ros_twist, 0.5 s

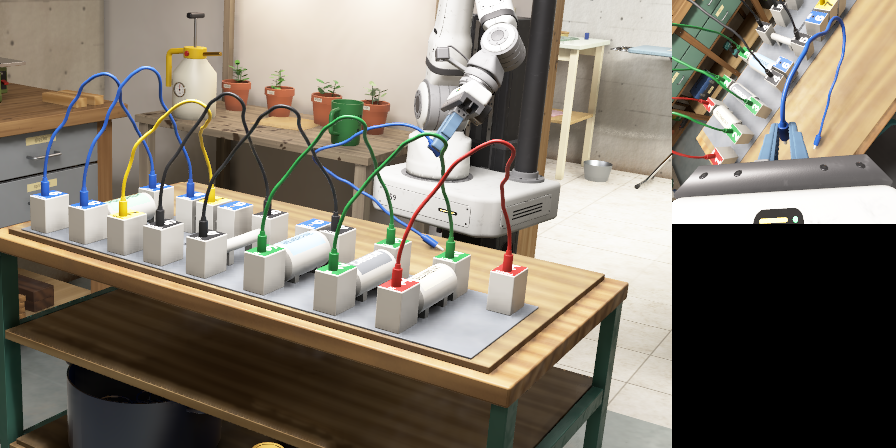R 433 254 1080, 62 -15 -77, -57 -75 -32, 13. Base. Camera 1876 1263 1424, -73 -63 -28, -66 75 6

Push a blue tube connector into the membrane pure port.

twist: {linear: {x: 0.149, y: -0.150, z: -0.003}, angular: {x: -0.52, y: -0.43, z: 0.15}}
gripper: {position: 0.000}
cmd_vel: {linear: {x: 0.000, y: 0.000}, angular: {z: 0.000}}
